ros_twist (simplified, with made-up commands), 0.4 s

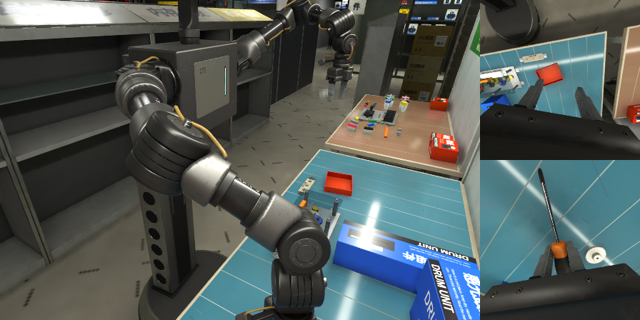R 567 -486 75, 1 0 -100, -78 63 0, 27. L 467 427 361, 0 0 -100, 46 89 0, 62. Base. Camera 620 -818 661, -38 81 -45, 90 43 2

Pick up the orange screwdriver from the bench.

right_twist: {linear: {x: 0.001, y: 0.001, z: 0.173}, angular: {x: 0.00, y: 0.00, z: 0.00}}
right_gripper: {position: 0.000}
left_twist: {linear: {x: 0.000, y: -0.003, z: 0.000}, angular: {x: 0.00, y: 0.00, z: 0.00}}
left_gripper: {position: 0.062}
cmd_vel: {linear: {x: 0.000, y: 0.000}, angular: {z: 0.000}}
